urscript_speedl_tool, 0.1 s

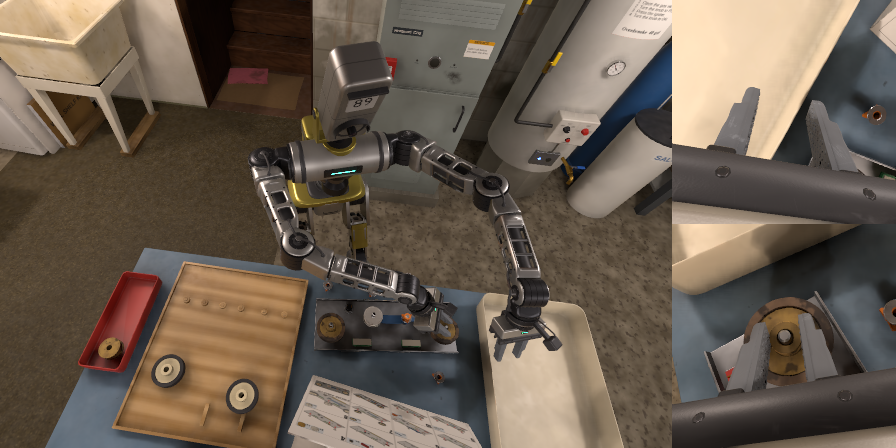R 357 937 292, 67 71 -22, -31 0 -95, 26. L 484 889 211, 7 91 -42, -98 0 -18, 42. Base. Camera 1014, 4 83 55, 100 -5 0

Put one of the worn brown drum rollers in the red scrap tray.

speedl(in_tool([0.095, 0.001, -0.103, 0.00, 0.00, 0.00]), a=5) # right
rq_move(218) # right
speedl(in_tool([0.000, 0.000, 0.000, 0.00, 0.00, 0.00]), a=5) # left
rq_move(158) # left
set_base([0.000, 0.000, 0.00])
